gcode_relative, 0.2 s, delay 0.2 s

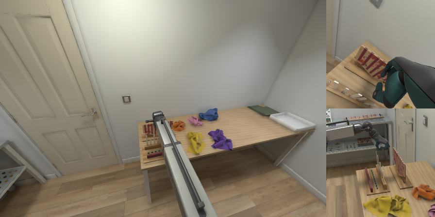R 801 37 1023, -6 0 -100, 99 -9 -6, 3, tips 18 32 104, 19 64 105, 6 36 86, -8 32 78, -18 32 70. Base. Camera 42 150 1694, 83 -20 -51, -23 -97 0

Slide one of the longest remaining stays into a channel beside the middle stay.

G91 G1 X-10.1 Y4.6 Z-3.6
